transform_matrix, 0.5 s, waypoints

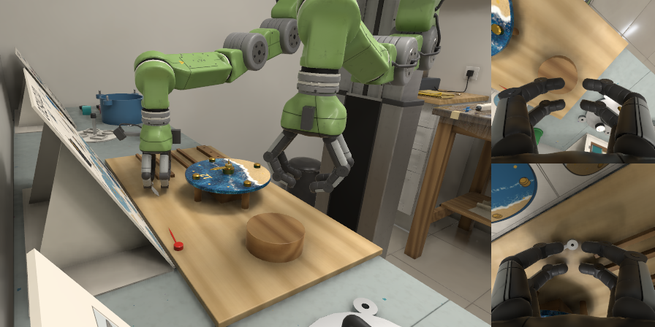R 606 -31 14, 0 0 -100, -44 -90 0, 23, tips 18 -20 131, 18 19 131, -18 16 131, -18 -16 131. L 489 320 128, 0 0 -100, -53 85 0, 23, tips 18 20 130, 18 -19 130, -18 -19 131, -18 19 131. Base. Camera 851 661 340, -54 -76 -35, -83 56 6
right matrix: 0.900 -0.435 0.003 0.606 -0.435 -0.900 -0.003 -0.031 0.004 0.001 -1.000 0.014; gripper: 0.023; thumb: 0.018 -0.020 0.131; index: 0.018 0.019 0.131; middle: -0.018 0.016 0.131; ring: -0.018 -0.016 0.131
left matrix: -0.848 -0.530 0.001 0.489 -0.530 0.848 0.003 0.320 -0.002 0.002 -1.000 0.128; gripper: 0.023; thumb: 0.018 0.020 0.130; index: 0.018 -0.019 0.130; middle: -0.018 -0.019 0.131; ring: -0.018 0.019 0.131
base: 0.000 0.000 0.000

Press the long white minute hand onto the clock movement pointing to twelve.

right matrix: 0.808 -0.589 0.002 0.609 -0.589 -0.808 -0.004 -0.030 0.004 0.003 -1.000 0.017; thumb: 0.019 -0.019 0.131; middle: -0.018 0.019 0.131; ring: -0.018 -0.018 0.131
left middle: -0.018 -0.020 0.131
